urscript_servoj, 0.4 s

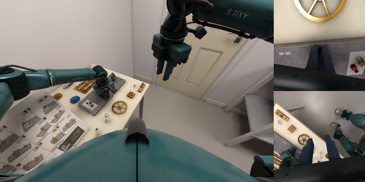R joints 101 33 -83 109 -76 99 -40, 394 -93 343, -1 1 -100, -88 -47 1, 28. L joints 76 32 -105 77 -102 66 -88, 520 197 41, 5 5 -100, -67 75 1, 8. Torso joints 489. Base. Head 0 50. Camera 106 0 592, 64 0 -77, 0 -100 0
servoj([1.7592, 0.5681, -1.4400, 1.9012, -1.3321, 1.7328, -0.6958]) # right
rq_move(191) # right
servoj([1.3253, 0.5589, -1.8272, 1.3437, -1.7744, 1.1578, -1.5440]) # left
rq_move(235) # left
set_torso([0.489])
set_base([0.000, 0.000, 0.0000])
set_head([0.0010, 0.8741])

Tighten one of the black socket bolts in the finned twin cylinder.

servoj([1.7597, 0.5673, -1.4400, 1.9014, -1.3319, 1.7330, -0.6947]) # right
servoj([1.3074, 0.5334, -1.7944, 1.2986, -1.7763, 1.2019, -1.2120]) # left
rq_move(201) # left
set_base([0.000, 0.000, -0.0001])
